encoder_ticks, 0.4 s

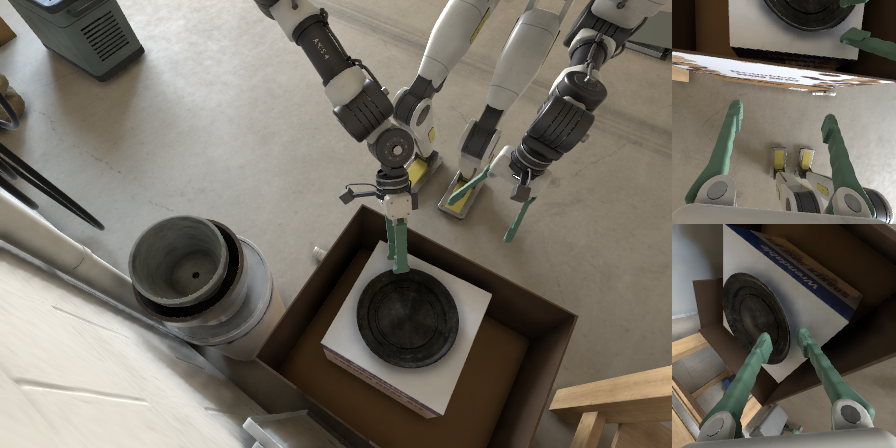R joints 97 3 -105 73 -25 -33 4, 611 122 549, 42 41 -81, -56 -58 -59, 40. L joints 16 -10 1 124 -5 -85 -1, 434 221 573, 31 -13 -94, -2 -99 13, 124. Torso joints 280. Camera 928 238 1311, -36 -32 -88, -59 81 -5
3148,2077,852,2873,1764,1672,2089,40,2233,1933,2060,3457,1995,1078,2034,124,280

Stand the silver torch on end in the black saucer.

3181,2184,910,3054,1636,1613,2203,56,2233,1934,2060,3455,1995,1079,2034,124,281
